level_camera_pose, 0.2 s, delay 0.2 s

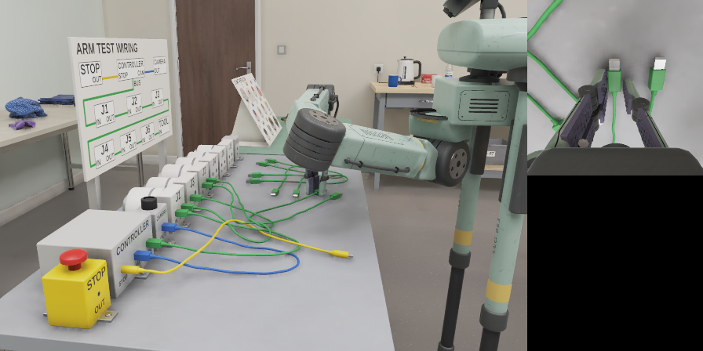R 147 378 1171, 0 100 0, 70 0 -71, 21. Base. Camera 398, 0 28 96, 100 0 0
R537595543500600500570500429021 B500500500

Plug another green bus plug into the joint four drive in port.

R537595543500600500570500429000
